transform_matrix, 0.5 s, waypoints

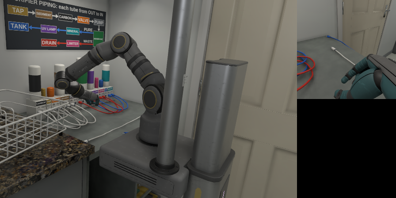R 482 -100 101, 35 -57 -74, -87 -49 -4, 8, tips 12 25 104, 13 54 106, 6 38 60. Base. Camera -312 725 447, 48 -84 -26, -85 -52 9
matrix: 0.345 -0.869 0.354 0.482 -0.659 -0.493 -0.568 -0.100 0.669 -0.038 -0.743 0.101; gripper: 0.008; thumb: 0.012 0.025 0.104; index: 0.013 0.054 0.106; middle: 0.006 0.038 0.060
base: 0.000 0.000 0.000

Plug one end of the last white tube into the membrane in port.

matrix: 0.001 -1.000 0.002 0.407 -0.708 -0.002 -0.706 -0.108 0.706 0.000 -0.708 0.080; middle: 0.006 0.036 0.062
base: 0.000 0.000 0.001
